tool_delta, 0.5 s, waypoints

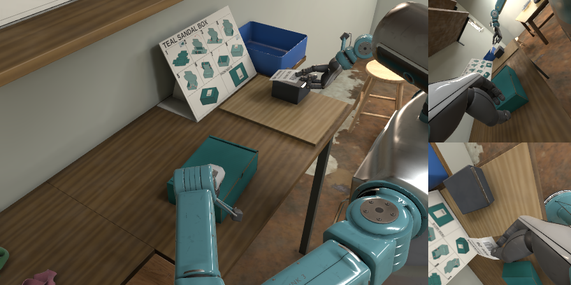R 279 678 1192, -98 11 14, 10 99 -6, 0, tips 15 39 125, 17 51 125, 6 44 69. L -16 681 641, -12 98 18, -27 15 -95, 25, tips 15 -27 125, 21 -67 125, 4 -67 125. Base. Camera 853, 0 62 78, 100 1 0

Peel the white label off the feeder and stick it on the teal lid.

R364499570488497505501t500504498i500496499m500500500 L499499500500500500501t500501500i500500500m500500500 B500500500
